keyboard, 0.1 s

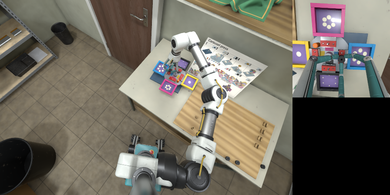R 184 855 555, 0 100 0, -53 0 85, 22, tips 0 -16 199, 15 9 199, -16 9 199. Base. Camera 959, 0 93 36, 100 0 0

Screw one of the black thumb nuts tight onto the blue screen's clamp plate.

> q1 x15 thumb 0 -3 1 index 5 1 1 middle -4 3 2
